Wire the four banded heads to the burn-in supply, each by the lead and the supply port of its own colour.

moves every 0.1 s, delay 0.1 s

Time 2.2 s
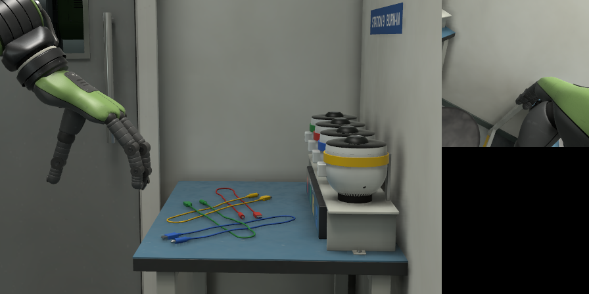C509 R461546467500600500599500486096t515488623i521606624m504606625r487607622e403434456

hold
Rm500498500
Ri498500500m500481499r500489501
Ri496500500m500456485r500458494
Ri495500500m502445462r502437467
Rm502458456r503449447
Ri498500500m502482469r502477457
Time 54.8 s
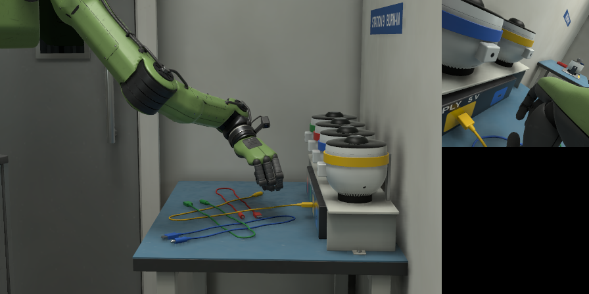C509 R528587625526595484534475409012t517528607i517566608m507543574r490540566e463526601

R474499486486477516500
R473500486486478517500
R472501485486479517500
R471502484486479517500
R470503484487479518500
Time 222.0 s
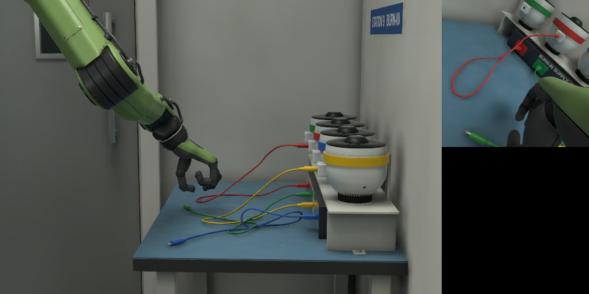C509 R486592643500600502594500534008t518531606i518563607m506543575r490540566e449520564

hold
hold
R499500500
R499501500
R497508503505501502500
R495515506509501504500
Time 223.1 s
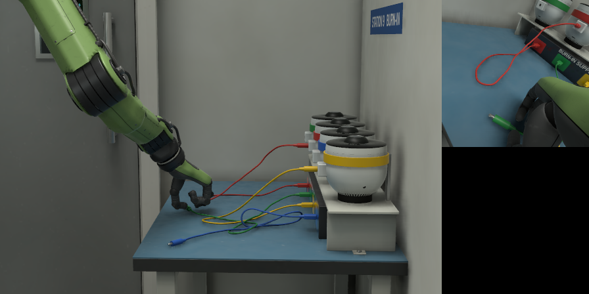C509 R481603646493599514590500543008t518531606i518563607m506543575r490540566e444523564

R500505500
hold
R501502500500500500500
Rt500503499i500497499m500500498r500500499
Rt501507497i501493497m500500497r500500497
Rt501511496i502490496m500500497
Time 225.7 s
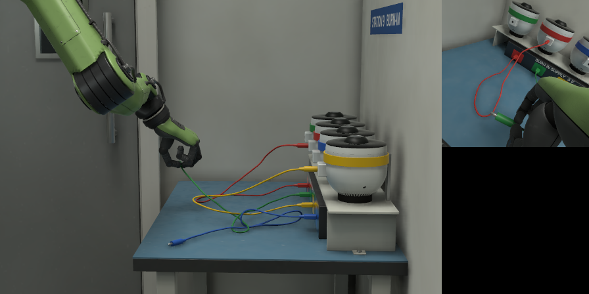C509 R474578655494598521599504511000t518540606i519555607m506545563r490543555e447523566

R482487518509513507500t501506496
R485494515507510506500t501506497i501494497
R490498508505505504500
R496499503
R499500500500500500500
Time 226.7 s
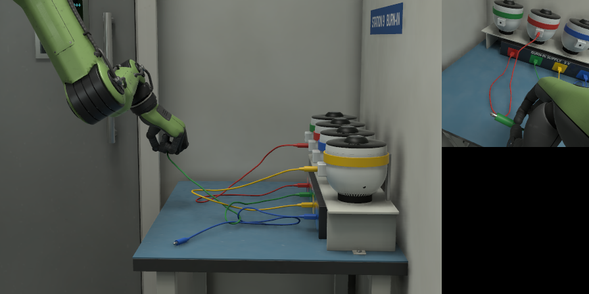C509 R467572662489593535599514494000t518540606i519555607m506545563r490543555e441528572

R500500499 B500500455
R501500498 B500500442
B500500436
B500500437
B500500443
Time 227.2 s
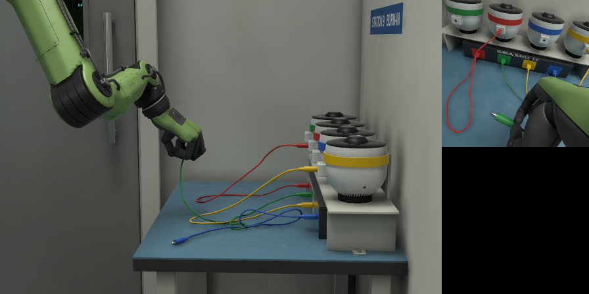C509 R479572640496593537596514475000t518540606i519555607m506545563r490543555e438528558

B500500455
B500500472
R500500501 B501500489
R500500502 B509500494
B523500488
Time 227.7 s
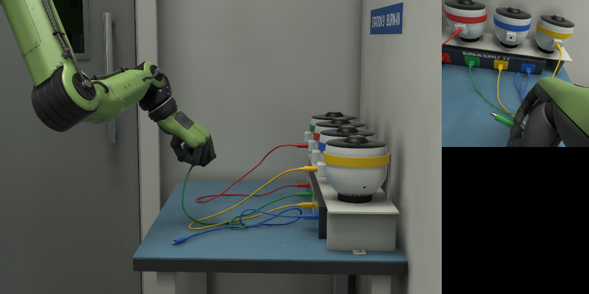C509 R485572625500593537592514464000t518540606i519555607m506545563r490543555e433528547

B537499479
B548499473
R502501502 B557499469
B561498466
B561498464
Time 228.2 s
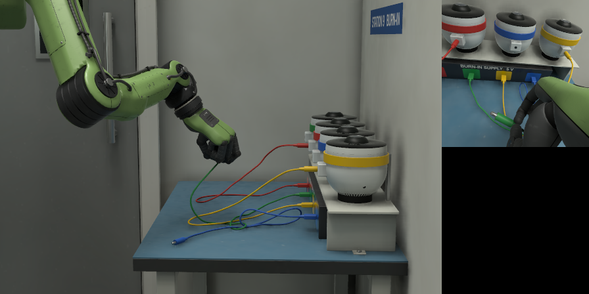C509 R501572633504593537589514456000t518540606i519555607m506545563r490543555e441528558

B557498467
B550499471
B539499477
B527500484
B513500493
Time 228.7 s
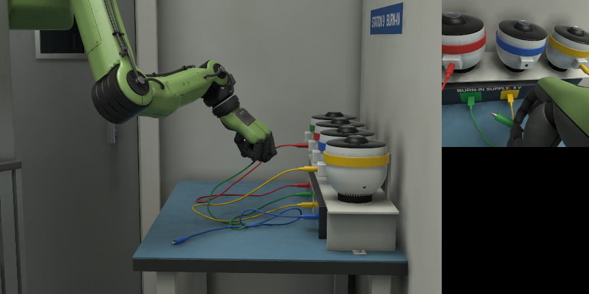C509 R521573639507593536583514446000t518540606i519555607m506545563r490543555e453528572

hold
hold
hold
hold
hold
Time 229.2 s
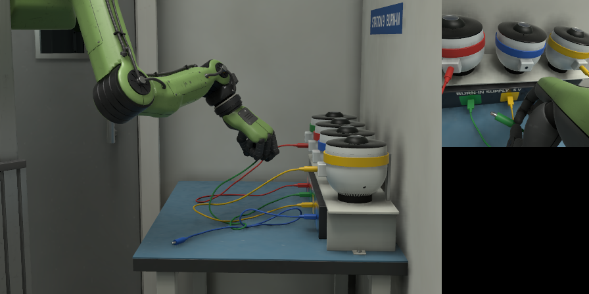C509 R521572639508593536583514446000t518540606i519555607m506545563r490543555e455528573

R505498509503505501500
R509496518507511502500
R515496530511518504500
R520497539513524506500
R522497544513526509500
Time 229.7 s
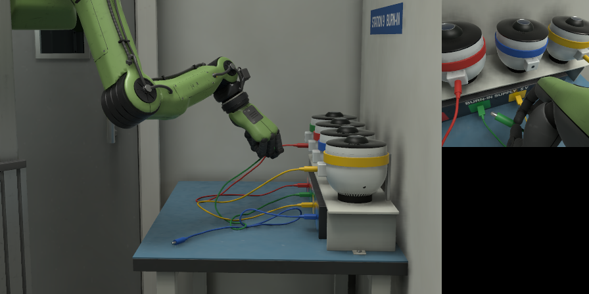C509 R526571649512588545570525433000t518540606i519555607m506545563r490543555e457532583

R521498546512526511500t501508496i501492496
R520498548510526513500t501510494i502491495
R518497550508525514500t501511494i502490494
R518495555506523514500t502512493i503488493
R516497557505520514500t502514491i502486491
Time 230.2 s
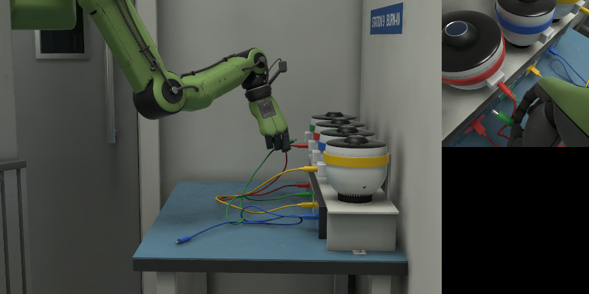C509 R536569675517582554524550417000t518540606i520555608m506545563r490543555e467532617

R509497553504515512500
R504497546503510509500t502514491
R501499536503507505500
R500500527503505503500
R500501515t502513492i503487492
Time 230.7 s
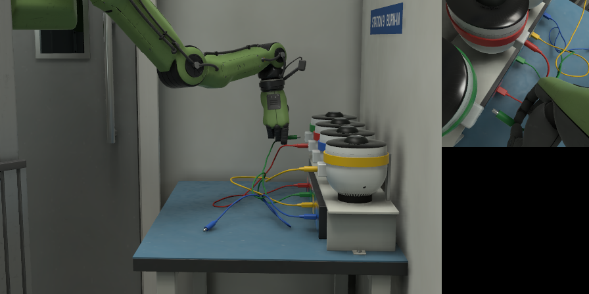C509 R540569699515582556495557418000t517541606i519555608m506545563r490543555e477519645

Rt501508495i502491495
Rt501506497i501493497
hold
Ri501493496
Rt501507496
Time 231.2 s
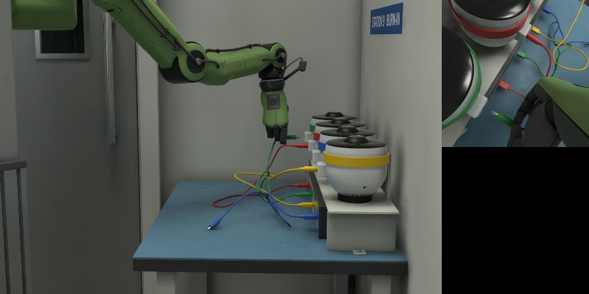C509 R540569702515581556494558419000t517540606i519555608m506545563r490543555e478516648

hold
hold
R502498500498497502500
R504497500497495503500
R506498500497496503500
R507500499
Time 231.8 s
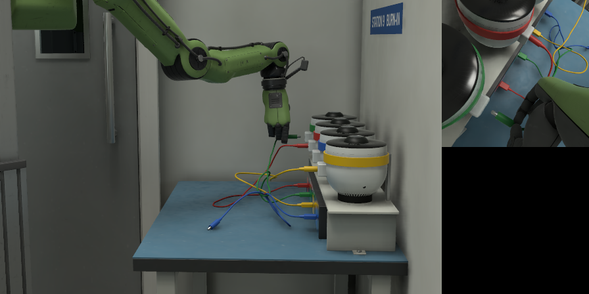C509 R540568702511583555496556417000t517540606i519555608m506545563r490543555e480514649

R507500500
R505500500
R504499499
R504499499
R505500500t502508496i502492496
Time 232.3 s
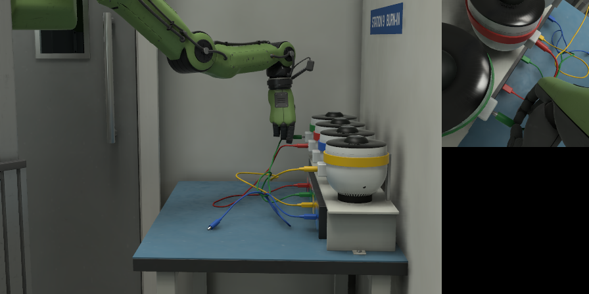C509 R543568702509584554496554416000t517540606i519555608m506545563r490543555e483511651

R505500500500500500500t502509495i502490495
Rt502511493i502489493
R504500500t503512493i502487492
Rt503514491i502486490
Rt503515490i502484489
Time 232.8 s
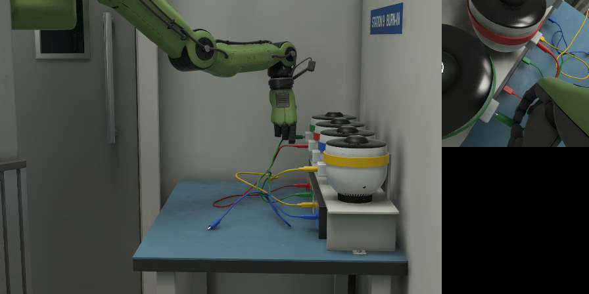C509 R544569701509584553496554416000t517541606i520556609m506545563r490543555e483510651

R503499500
hold
R505500500i503485490
R507500499
R509499499
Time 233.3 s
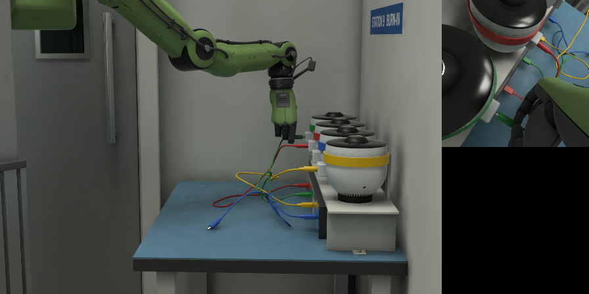C509 R544569702509584553496554416000t516541606i519555608m506545563r490543555e483509652

R510499499
R511499500
R512499500
R510499500
hold
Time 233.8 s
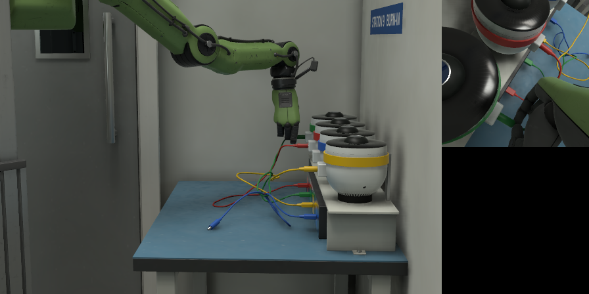C509 R546569701509584553496553416000t516541606i519555608m506545563r490543555e485507652

hold
R506499500
R503499500
R501499500
R500499500
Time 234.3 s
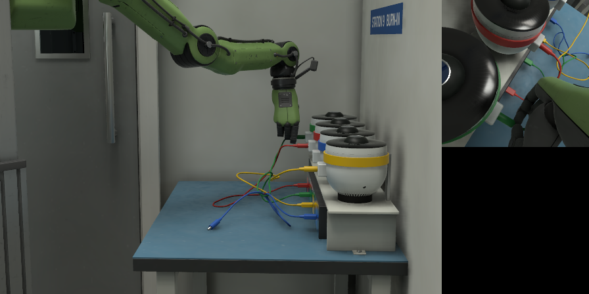C509 R546568701509584553496554416000t516541606i519555608m506545563r490543555e485508652

R499500500
hold
hold
R500499501t503513492i503487492
Rt502508494i502491494m500499503r500499502
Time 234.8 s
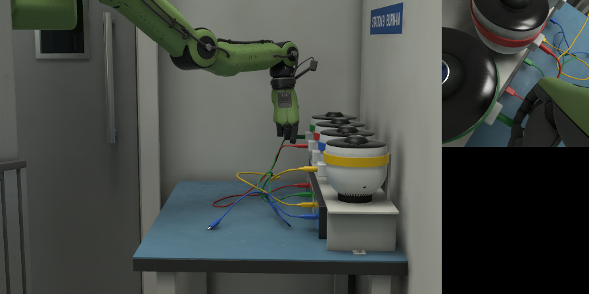C509 R545568701509584553496554416000t517541606i519555608m506545563r490543555e484509652

Rt501498498i500500497m500498507r500499505
R500500500t500491501i499507499m500499506r500497509
Rt501490502i499508500m500500508r500498508
Rt500492501i499507501
Rt500497500m500500505r500500502
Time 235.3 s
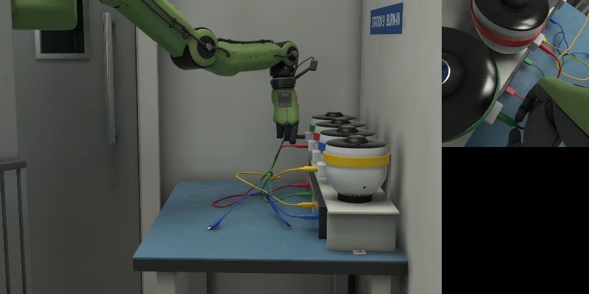C509 R545568702509584554496554416006t518532607i518562607m506543571r490540565e484509652

Ri500500501m500500502
Ri500499500
R499498498
R497495496
R494492495499500500500
R490490494
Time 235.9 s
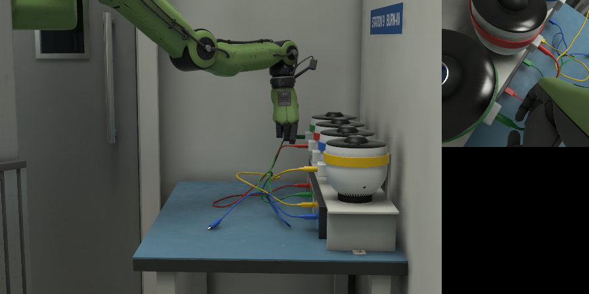C509 R545567701509584553497554416008t517531607i518563608m506543574r490540566e483510651

R484488493
R481487493
R486491496
hold
R500500501500500500500
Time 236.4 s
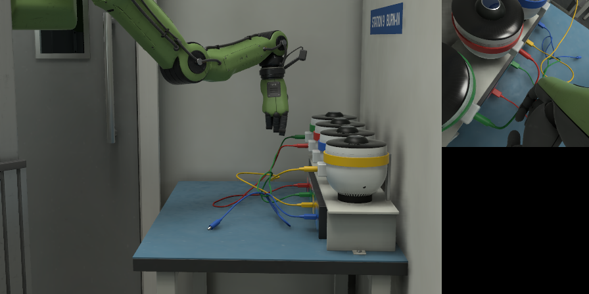C509 R538561697509584553497553415008t517531607i518563608m506543574r490540566e479517646

hold
R500500500501499499500i500501500
R500498496502497496500
R500497490504494492500
R499495483506489485500
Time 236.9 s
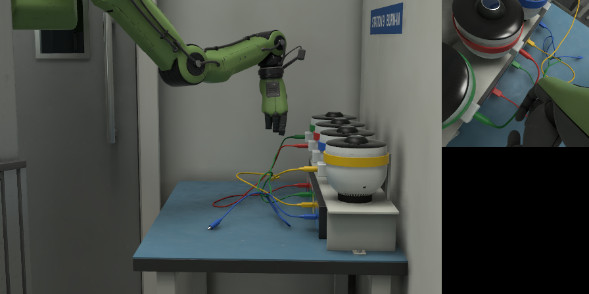C509 R538561697510583554499554416008t517531607i518563608m506543574r490540566e478518645

R497494477508484480500
R494496473507482477500
R492498472506482476500
R490500471505481475500
R489501471503481476500
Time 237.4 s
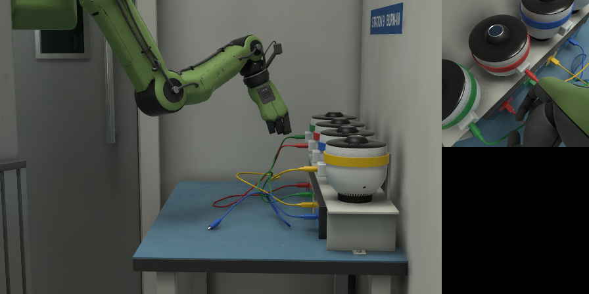C509 R536559685521570568542556429008t517531607i518564608m506543574r490540566e465533621

R489501470501480476500
R490501470499479477500
R490502470497478478500
R489502470496477479500
R489502471496477481500
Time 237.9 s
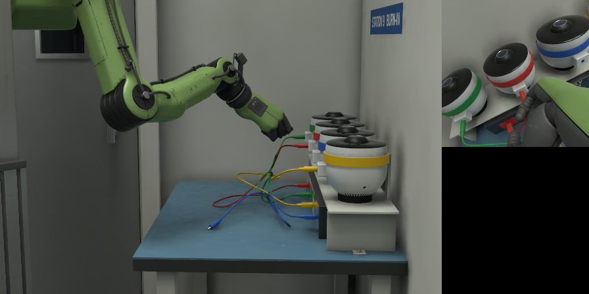C509 R531559669521561577584529454008t517531607i518564608m506543574r490540566e454533586

R489502472495476482500
R489502472493474484500
R489503473493474485500
R488503474493473487500
R487503473492472488500
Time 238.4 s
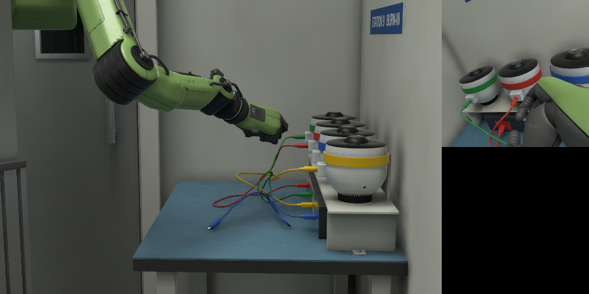C509 R524560654505564576600495497008t517531607i518564608m506543574r490540566e458515557

R487503472492472490500
R487503471492472491500
R485504469491471492500
R484505466491471494500
R482506461491471495500
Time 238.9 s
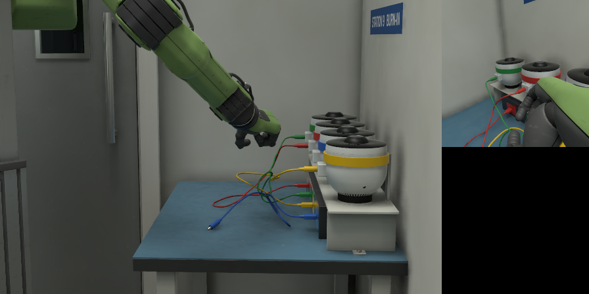C509 R516563638482576562585481549008t517531607i518564608m506543574r490540566e472491546

R481508457491472496500
R479512452491476498500
R478515450491481499500
R478518449492486499500
R478520449492492499500
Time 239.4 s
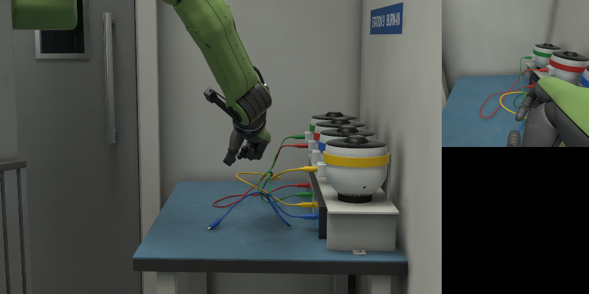C509 R506569613464586535552488584008t517531607i518564608m506543574r490540566e482473546

R480525450492499498500
R482528452492505496500
R484530459493510495500
R487530467494513495500
R489527476495514496500
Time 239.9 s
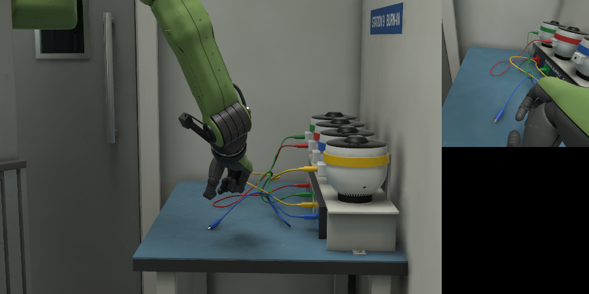C509 R496583586469592523552496585008t517531607i518564608m506543574r490540566e472476540

R491521484495512497500
R495512492
R498504497499502500500
hold
hold
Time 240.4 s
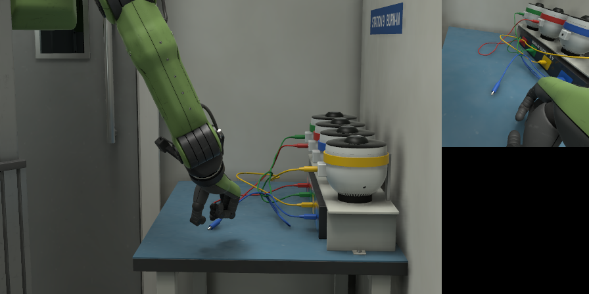C509 R493592578477595522565498576008t517531607i518564608m506543574r490540566e461483537

B499500501
B497500506
B493500515
B488500526
R500499501 B482499536
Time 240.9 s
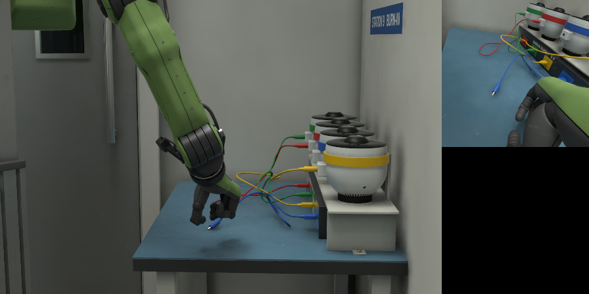C509 R493592579476595522564499577008t517531607i518564608m506543574r490540566e462483537

B477499546
B473499553
B469498561
B465498568
R500500501500500499500 B463497573
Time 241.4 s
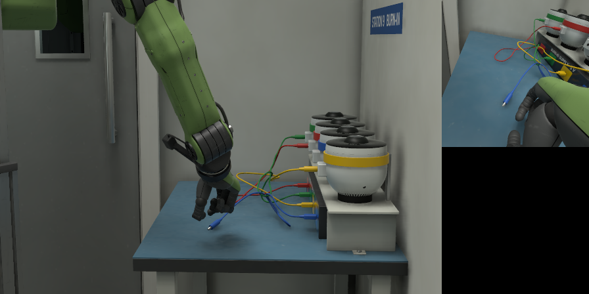C509 R492592589472595517550499587008t517531607i518564608m506543574r490540566e469483542

B461497577
B460497579
B459497579
B459497581
B460497579
